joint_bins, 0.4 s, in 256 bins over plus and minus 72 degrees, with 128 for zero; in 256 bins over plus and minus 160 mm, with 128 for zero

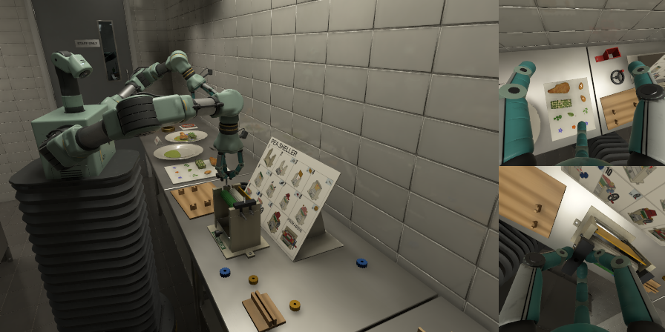R joints 119 37 -117 80 -93 103 -102, 548 -245 209, -5 8 -100, 29 -95 -9, 17, tips 0 -23 147, 10 8 145, -12 7 144. L joints 135 62 -106 107 -110 93 -34, 526 329 347, 56 -11 -82, 49 -76 44, 142, tips 0 82 147, 71 -41 147, -71 -41 147. Torso joints 392. Base. Camera 470 -1217 618, 14 92 -37, 99 -16 -2

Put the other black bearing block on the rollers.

128 129 128 129 128 127 129 4 128 128 128 128 128 128 128 128 128 128 128 128 128 128 128 128 255 128 128 128 128 128 128 128 128 128 128 128 128 128
